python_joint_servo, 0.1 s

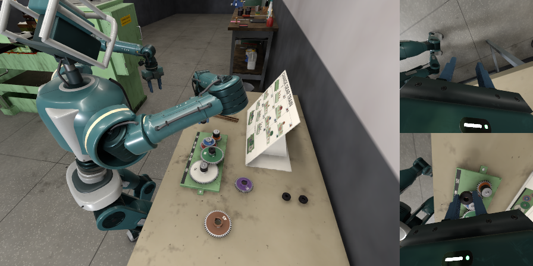R joints 114 31 -117 106 -73 72 3, 433 -114 126, 0 1 -100, 90 -44 -1, 28. L joints 119 61 -122 112 -79 80 -44, 419 292 132, 0 0 -100, 100 0 0, 46. Torso joints 392. Base. Camera -33 -674 687, 47 59 -66, 77 -64 -3
right.servo_j([1.991, 0.539, -2.035, 1.843, -1.267, 1.252, 0.052])
right.gripper.move(0.028)
left.servo_j([2.083, 1.064, -2.122, 1.951, -1.379, 1.396, -0.771])
left.gripper.move(0.046)
torso.move(0.392)
base.move(0.000, 0.000, 0.000)

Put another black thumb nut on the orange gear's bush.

right.servo_j([1.961, 0.561, -2.002, 1.838, -1.303, 1.281, -0.291])
right.gripper.move(0.000)
